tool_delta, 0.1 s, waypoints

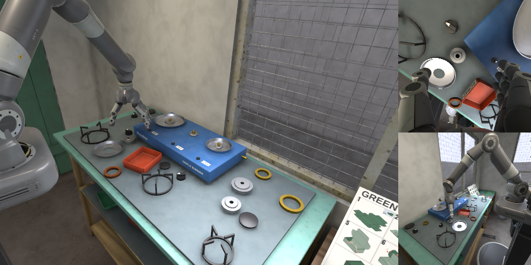R -308 518 1019, 2 100 1, 100 -2 3, 151, tips 0 -90 176, 30 84 178, 0 84 179, -30 84 178. Base. Camera 1515, 2 48 88, 100 -5 0

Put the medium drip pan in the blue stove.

R458436510501499497494t500507502i500497501m500497501r500497501 B501500500
